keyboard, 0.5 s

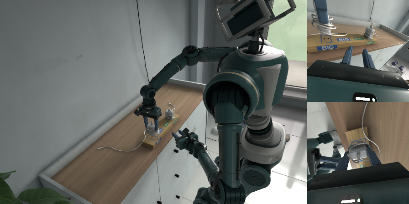R -65 705 954, 1 100 0, -85 0 52, 53. L 70 759 949, -43 17 89, 90 -1 44, 30. Base. Camera 809, -4 50 86, 100 8 0

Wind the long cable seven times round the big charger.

R> a4 f7 x9
